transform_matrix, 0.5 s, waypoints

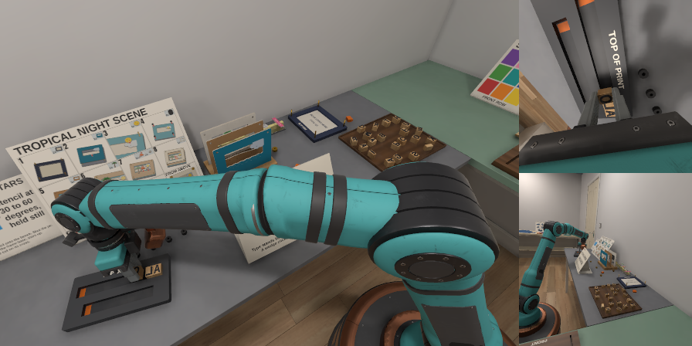R 646 562 47, -16 6 -98, 92 -36 -18, 24. Base. Camera 253 432 632, 57 -37 -73, -59 -80 -6
matrix: 0.365 0.916 -0.164 0.646 0.931 -0.360 0.063 0.562 -0.002 -0.176 -0.984 0.047; gripper: 0.024
base: 0.000 0.000 0.000

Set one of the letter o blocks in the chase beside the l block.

matrix: 0.365 0.916 -0.164 0.647 0.931 -0.360 0.062 0.560 -0.002 -0.176 -0.984 0.042; gripper: 0.000
